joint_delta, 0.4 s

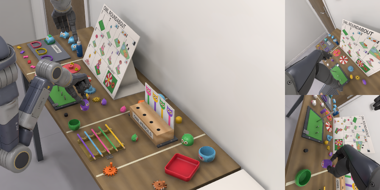R joints -97 -6 88 131 5 -86 -36, 411 -175 86, 28 -33 -90, 76 65 0, 9, tips 16 29 124, 15 63 125, 6 44 64, -10 43 57, -22 41 52. L joints -6 109 -88 71 82 -115 137, 488 -39 282, 7 -18 -98, -44 -89 13, 96, tips 15 12 123, 21 -106 124, 4 -106 125, -13 -107 122, -28 -104 102. Torso joints 473. Camera -420 -1349 1093, 57 59 -57, 72 -70 -1

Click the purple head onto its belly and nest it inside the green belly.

R606413210563289412832491t501515495i502486495m500501499r500500500l500500500 L501499500501500501500500
